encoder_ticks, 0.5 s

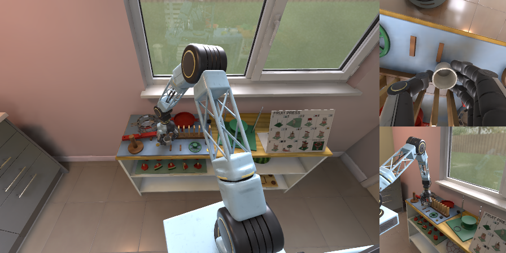R joints 1 50 17 100 -24 34 -55, 726 134 57, 0 0 -100, 9 100 0, 47, tips 0 -32 175, 30 26 176, 0 38 179, -30 26 176. Torso joints 507. Camera 17 181 918, 66 -19 -72, -28 -96 0
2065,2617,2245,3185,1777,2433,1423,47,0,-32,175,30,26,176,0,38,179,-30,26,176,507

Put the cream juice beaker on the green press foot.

2083,2561,2268,3194,1797,2482,1408,32,0,-22,173,30,25,176,0,22,176,-30,25,176,507
